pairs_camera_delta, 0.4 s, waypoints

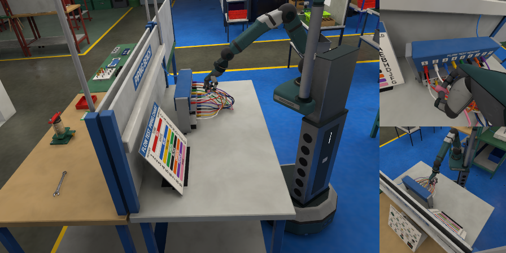R 118 -194 1612, -1 100 4, -67 -4 74, 1, tips 18 35 106, 19 57 107, 7 45 62. Base. Camera 964, -9 -83 -55

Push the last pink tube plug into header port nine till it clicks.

position x=-19 y=-52 z=+83 rotation rx=-1.9 ry=+16.0 rz=+4.7 grip=-1 thumb thumb_x=+3 thumb_y=+18 thumb_z=-10 index index_x=+4 index_y=-18 index_z=-11 middle middle_x=+0 middle_y=+0 middle_z=+0 | base forward=+0 left=+0 turn_left=+0.0
